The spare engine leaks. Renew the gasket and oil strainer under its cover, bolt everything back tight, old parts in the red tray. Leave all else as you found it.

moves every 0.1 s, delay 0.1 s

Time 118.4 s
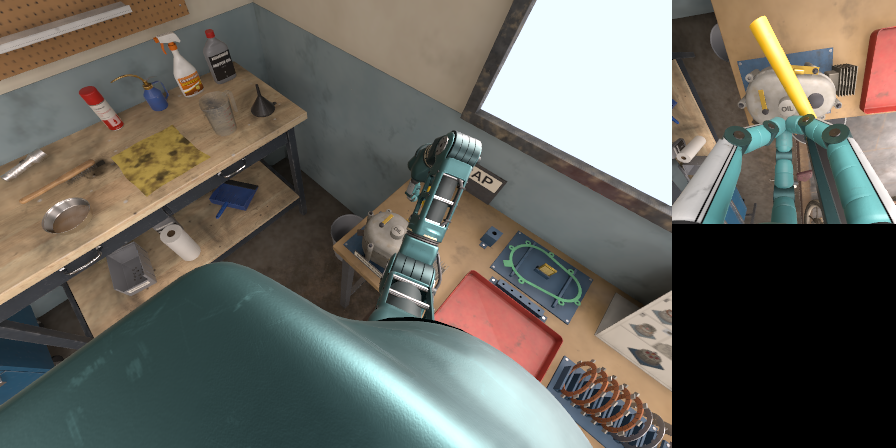C559 R558655363500600501511501401000t500494654i509505653m492504654e533628294

R542501511m503498499
R533500526t500506497i495497497m507496496
R518499538
R500499542t500505497
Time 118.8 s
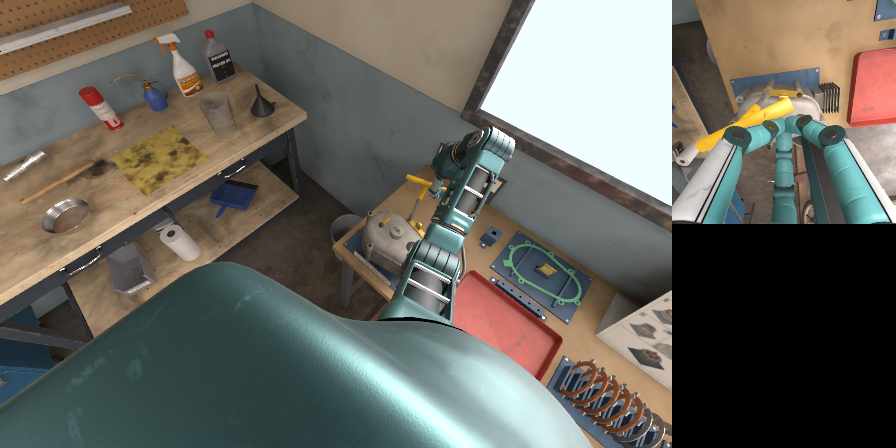C559 R573655369499600500511500401000t500493654i508504653m493504654e542621297

R481499539t500506497m507496496
R467500528
R458500510t500505497
R457499492
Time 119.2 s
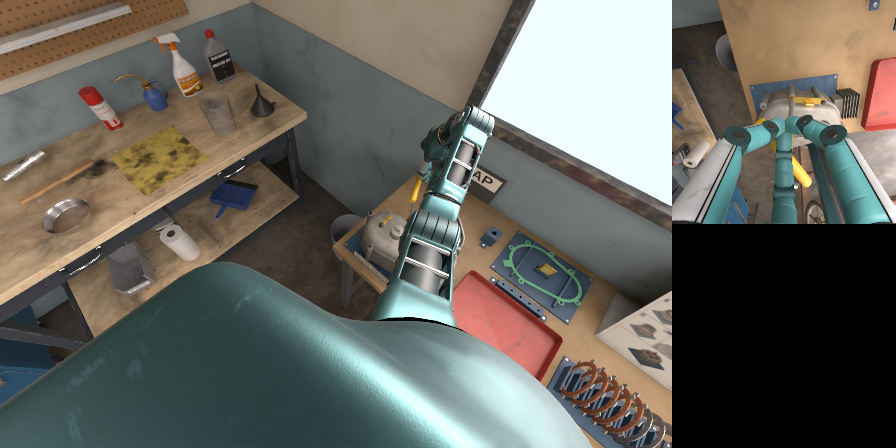C559 R565655382500600500511500401000t500494653i508504653m493504653e540611306

R466500475
R480500463m506497496
R499500457m506497497
R517500460t500504498
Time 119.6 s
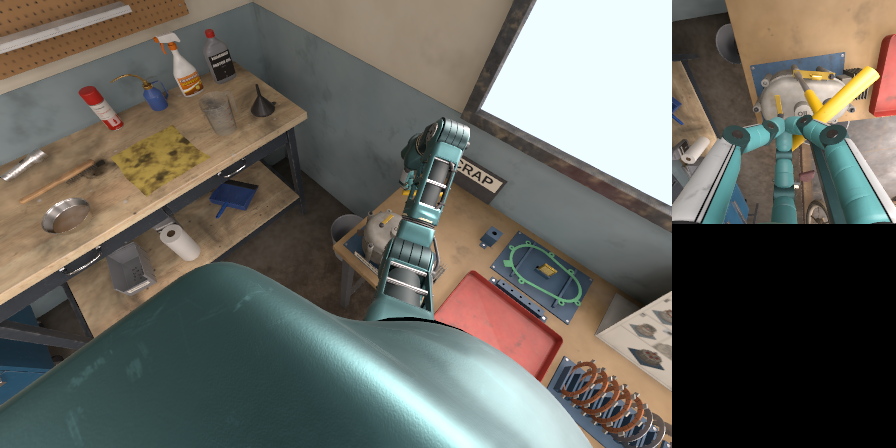C559 R553655371500600501511501401000t500493653i508504653m493504653e532623300

R533501472
R541501488
R542500508
R535500524m505497497
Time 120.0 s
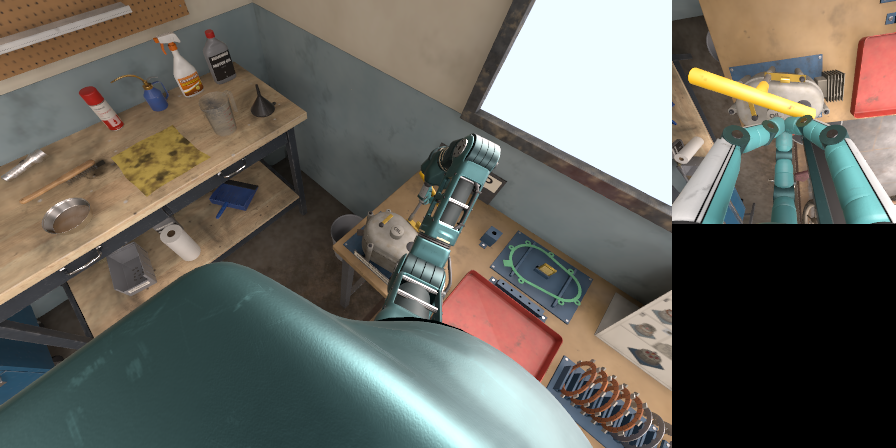C559 R566655362500600501511501401000t500493653i507504653m493504653e537627293

R521500537
R504499542
R484499540
R469499530t500504497
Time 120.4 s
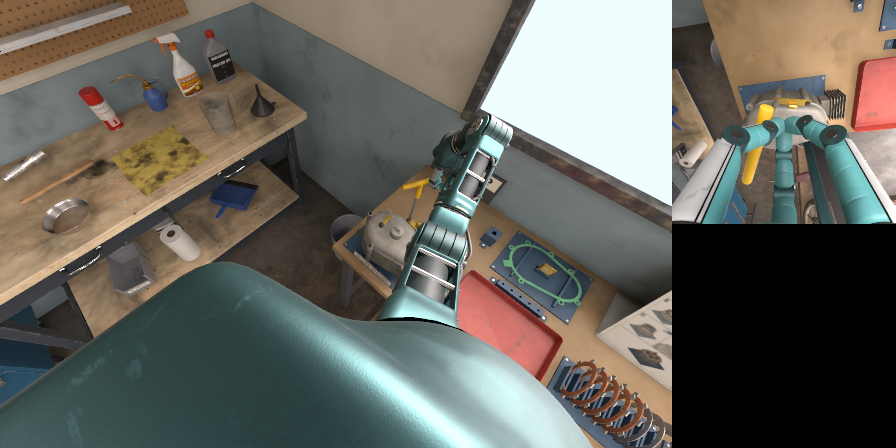C559 R573655377499600500511500401000t500493653i507504653m493504653e543614302

R459499513
R457499496
R464501477t500504498
R477500464
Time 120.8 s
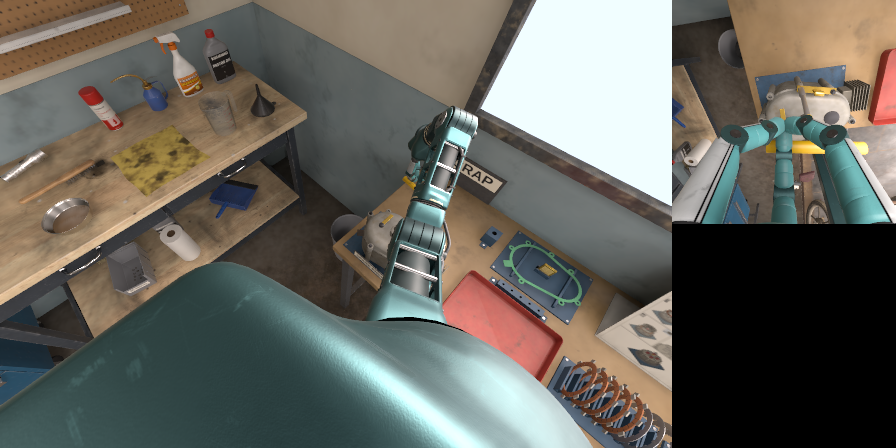C559 R557655380500600500511500401000t500493653i507504653m493504653e536615305

R496500457
R514500460t500504498m504498497
R531501470
R540501484
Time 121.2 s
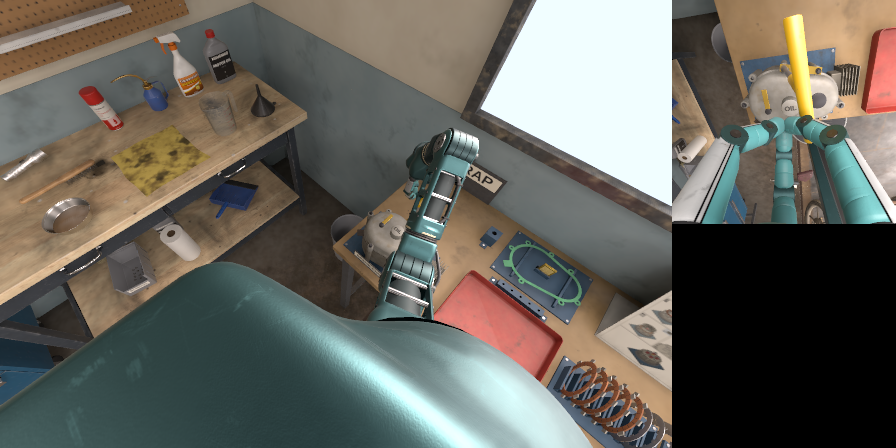C559 R557655364500600501511501401000t500493653i507504652m493504653e533627295

R542500503
R537500521
R524500536t500503498
R507499542
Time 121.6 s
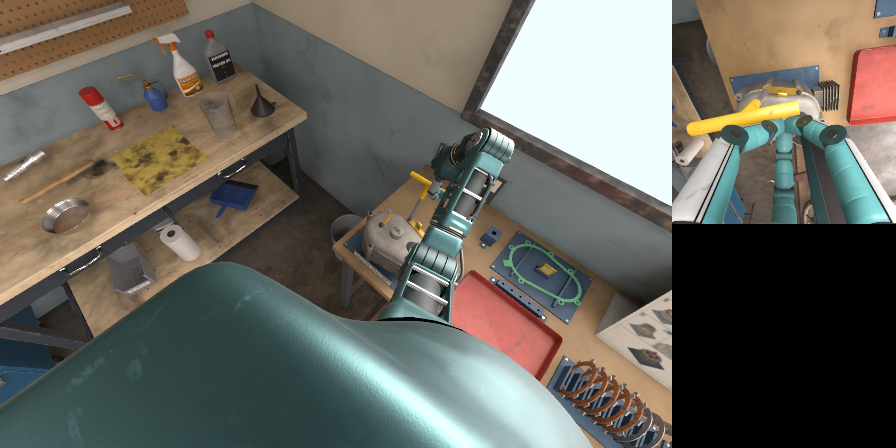C559 R573655367499600500511500401000t500493653i507504652m493504652e541622296

R487499541
R471499532
R460499516
R457499499
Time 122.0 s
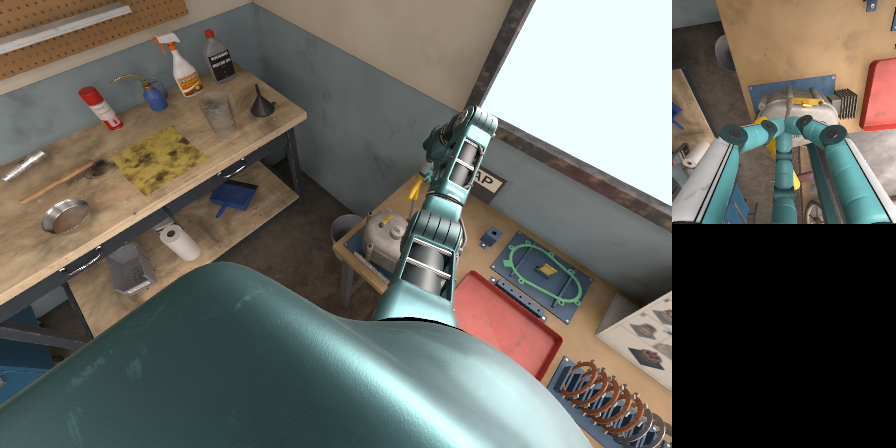C559 R567655382500600500511500401000t500493652i507504652m493504652e541610306

R463500480
R475500466
R493501458
R510501458
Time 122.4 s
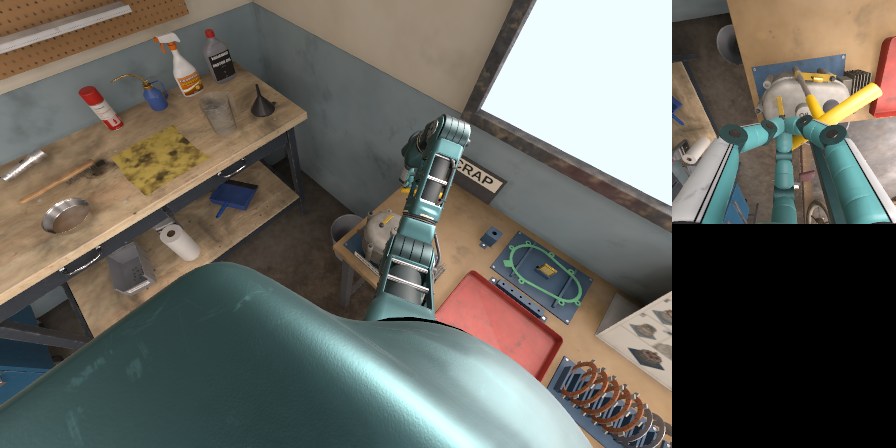C559 R553654373500600501511501401000t500493652i507504652m493504652e533622301

R528500467
R539500481
R543500501i497498498
R538501519
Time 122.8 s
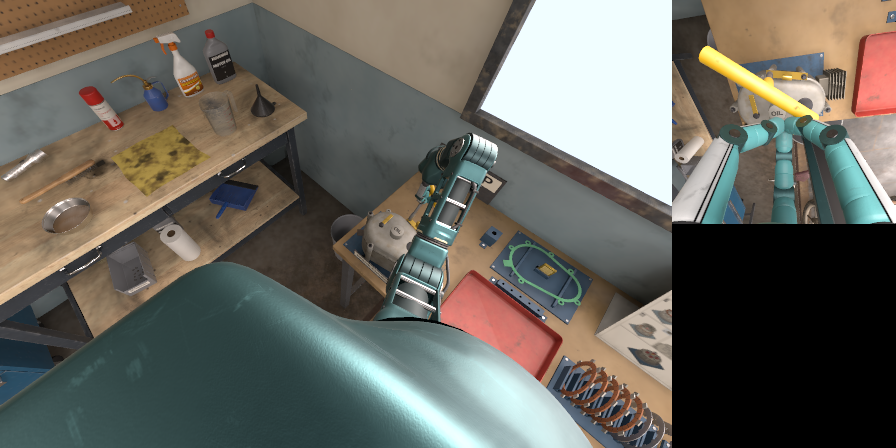C559 R565654362500600501511501401000t500493652i507504652m493504652e536628293

R526500533
R510499541
R490499541
R476500535
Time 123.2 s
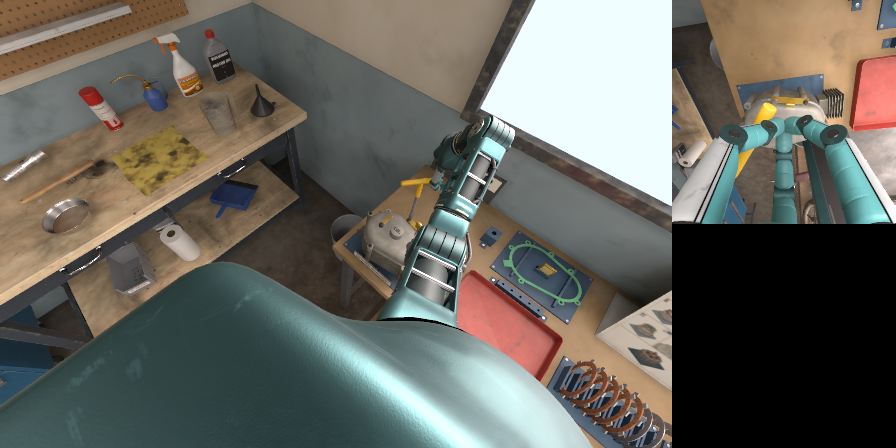C559 R573655375499600500511500401000t500493652i507504652m493504652e543615301

R469500522
R470499510
R476500500
R484498497
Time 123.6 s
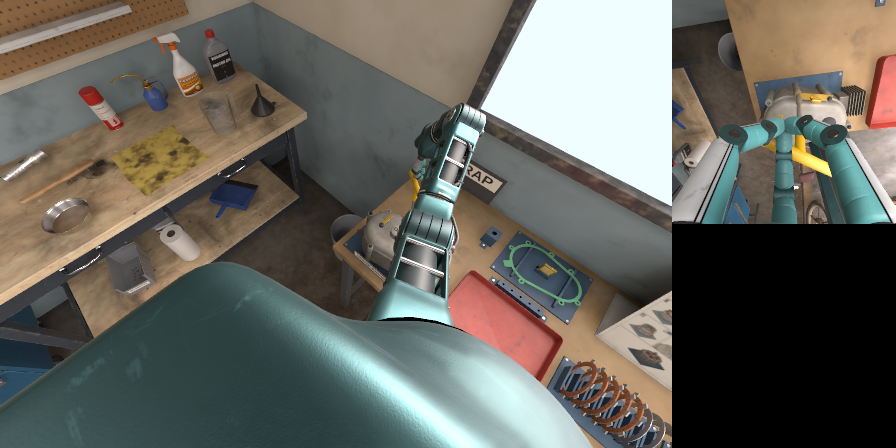C559 R562654383500600500511500401000t500493652i507504652m493504652e538611307

R495492498i496498498
R501488501
R503491502
hold
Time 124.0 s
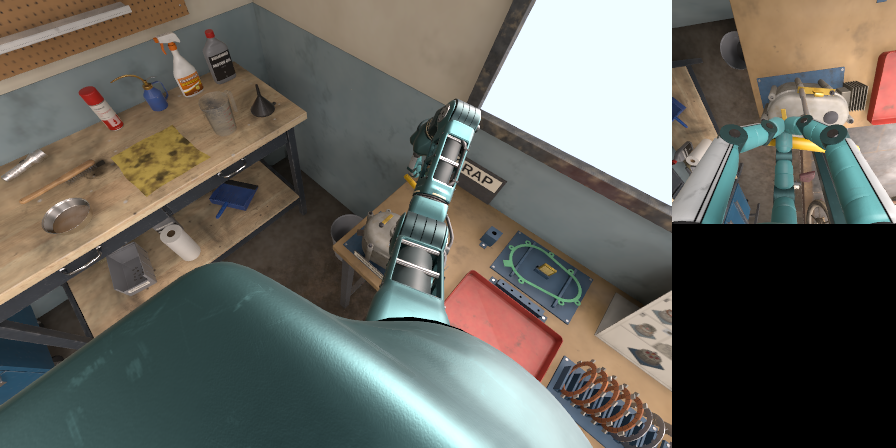C559 R560651383500600501511501401000t500493652i507504652m493504652e536613307

hold
hold
R502498493500503500500t500502498i497498498m503498498
R505497487500506500500t500494500i503502500m496502500
R507496481500508500500t500483500i512507500m486508500
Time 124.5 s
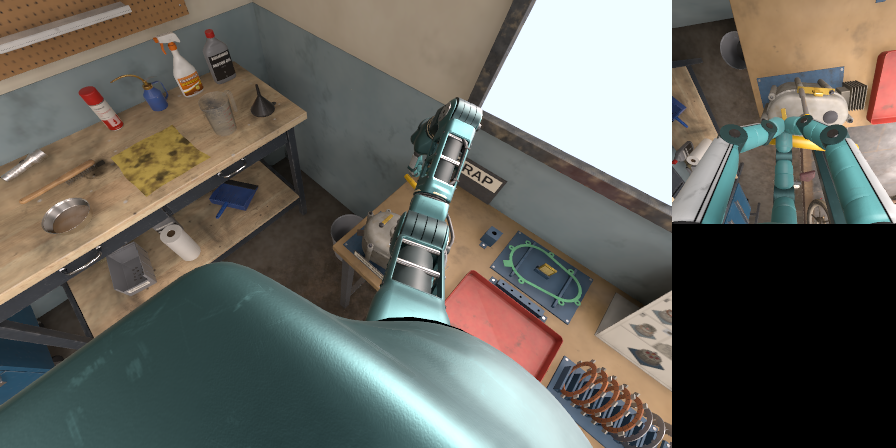C559 R560651382500600500509500400000t500492652i507504652m493504652e537613307

R508495479500509500500t500478501i516509501m481511501
R507495481500508500500t500483500i514508501m484509501
R505497486500506500500t500492500
R502498492t500499500m497502500
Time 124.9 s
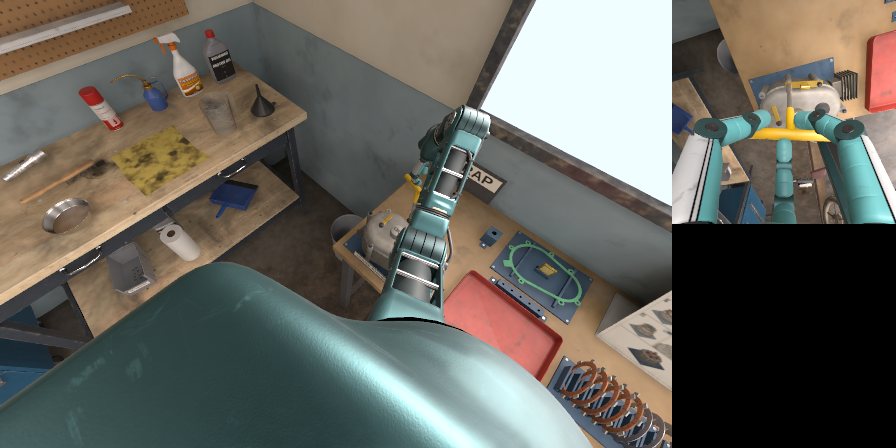C559 R563649374500600501497501400035t500472653i520512653m477513653e537619302

R501500497499501500500m500500499
Rm501499500
Rt500501500
R499500500
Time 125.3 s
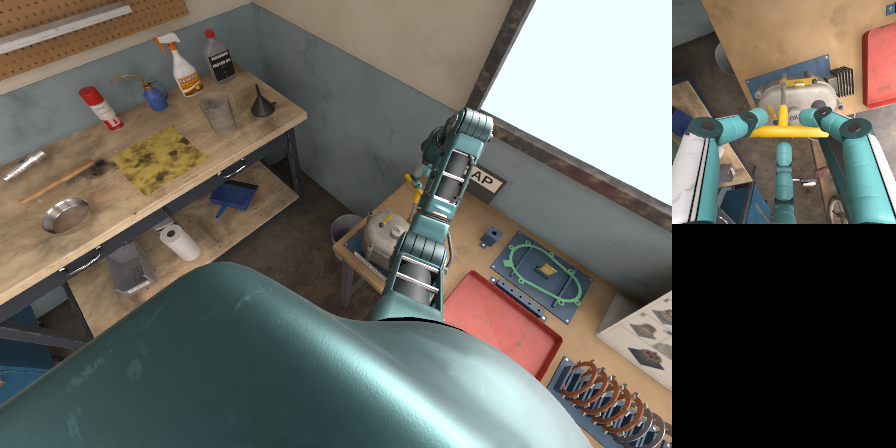C559 R564649372500600500495500400040t500471653i524514653m475514652e537620301

R496501499502500497500
R492503497503500494500t500501500m501499500
R490509495504500493500
R491516496503500493500
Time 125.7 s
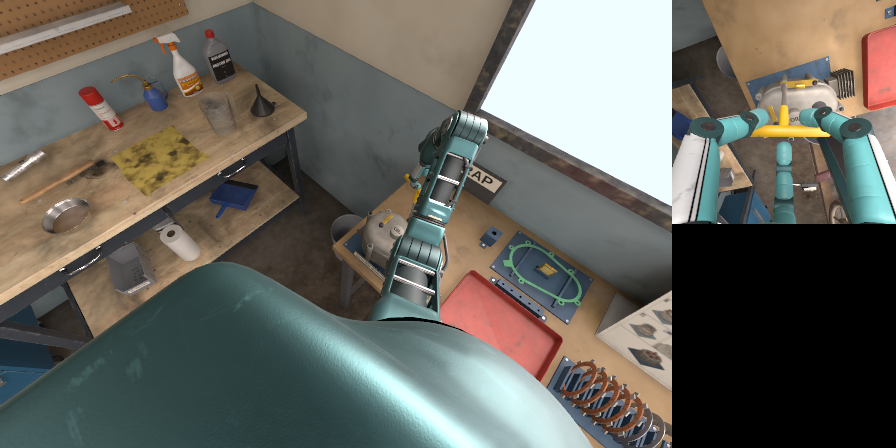C559 R562649372504600502495503400039t500472652i524514653m476514653e534622299

R496524498
R500528500501500498500t500503500i497498500m503498500
R502530500t500505500i495497500m505497500
R501529500t500505500
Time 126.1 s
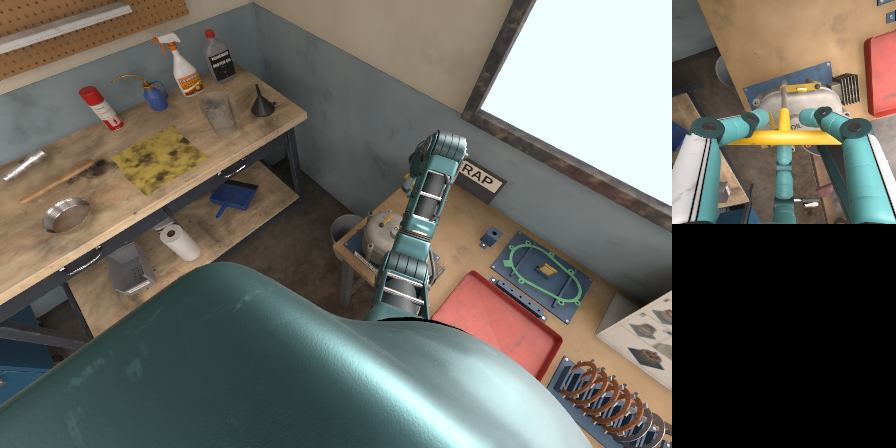C559 R561658371511599505495506400037t500473652i523514653m477513653e530628295

R499524500t500505500i495497500m505497500
R499518499t500505500i495497500m505497500
R499510499t500501500i498499499m502499499
R500503500t500509496i488493494m512493494
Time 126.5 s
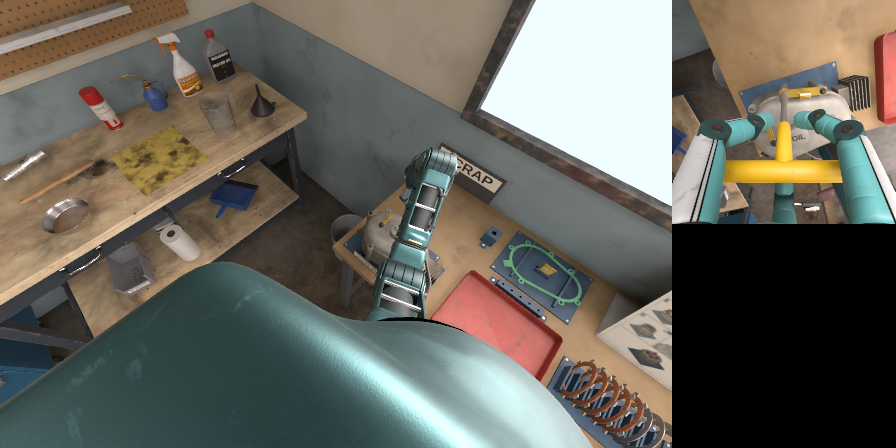C559 R560668371511599505495506400024t500480652i518510653m482510653e529631292

Rt500502500i499499500m501499500
Rt500506498i492496497m508496497
Rt500513493i483490489m517490489
Rt500526484i468482474m532482474
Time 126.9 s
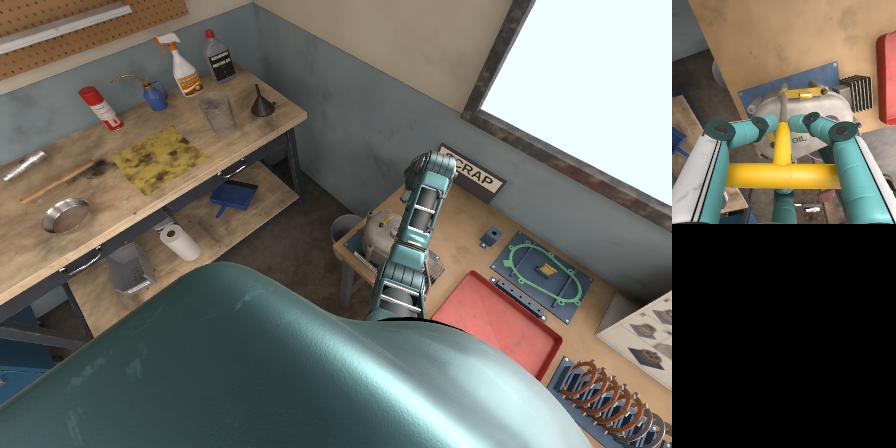C559 R560669371511599506495506400013t500484651i513507651m487507651e529631291

Rt500529480i466480468m534480468
R501499500500500501500i467481470m533481470
R503498502498500503500
R507498503497500506500
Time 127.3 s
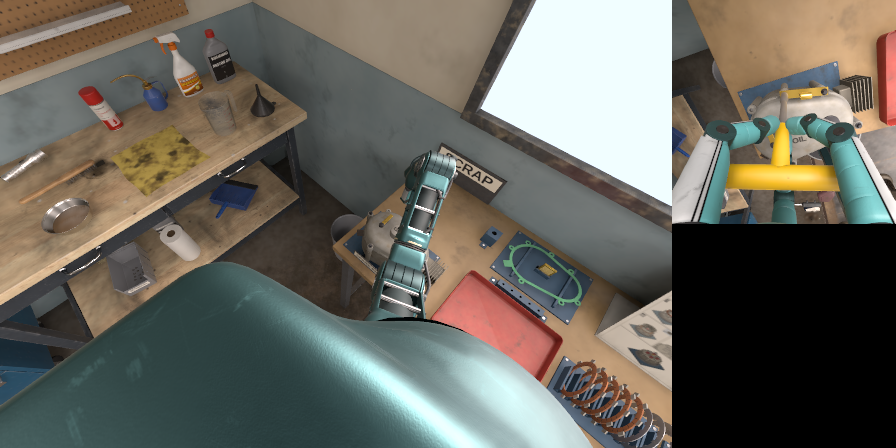C559 R560669371510599505495506400007t500486650i509505649m490505650e529631291

R508498505496500507500
R508499504496497507500
R505498503498483504500
R502499500499468501500
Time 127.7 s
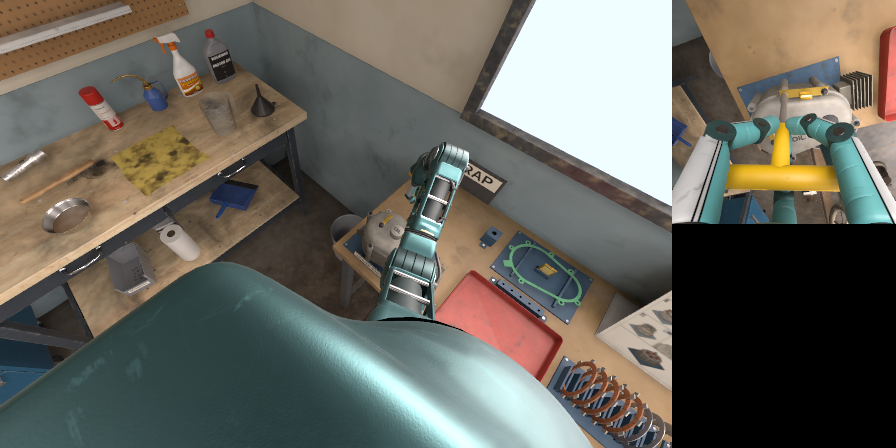C559 R563669372501600500496500400007t500486650i509505649m490506650e534625296

R500499499500459500500
R500499499500457500500
R501499500501457500500
R500499501501461501500
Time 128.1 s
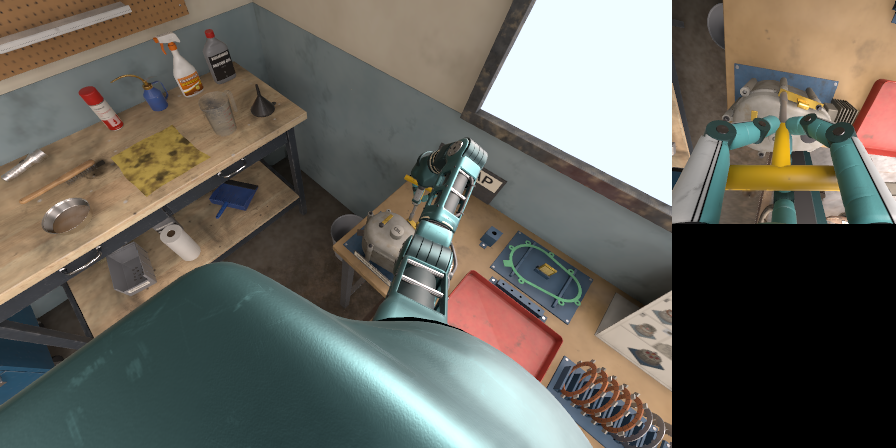C559 R563669372500600499547499412007t500486650i509505649m490506650e540619300

R500498501500475501500
R500498500500490500500
R500499499
Ri469481471m532480470
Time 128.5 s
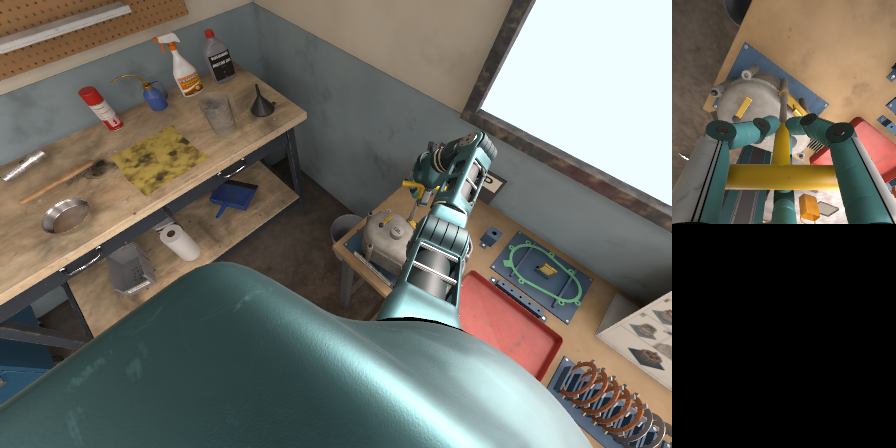C559 R563669372500600500576500435007t500486650i509505649m490505650e544611304

hold
Ri469481471m532480470
R501499500i469481471m532480470
Ri469481471m532480470
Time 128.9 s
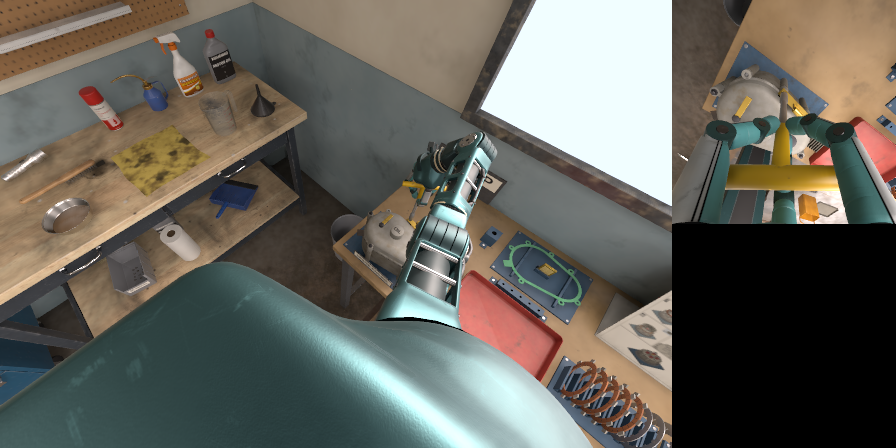C559 R563669372500600500576500435007t500486650i509505649m490505650e544612304

Ri469481471m532480470
Ri469481471m532480470
Ri469481471m532480470
Ri469481471m532480470
R501493500i469480471m531480470
R500483500i469480471m531480470
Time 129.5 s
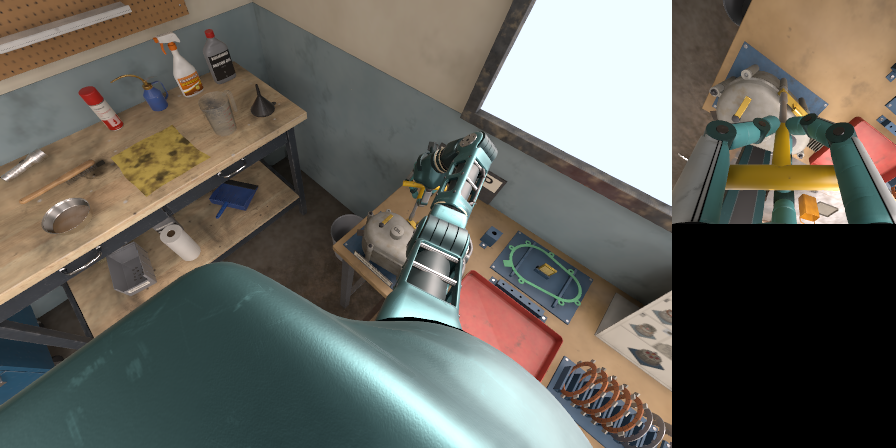C559 R564669372500600500576500435007t500486650i509505649m491505650e544612304

R497474501500502500500i469480471m531480470
R489469501500505500500i469480472m531480471
R478475504500512500500i469480472m531480471
R464487507500519500500i469480472m531480471
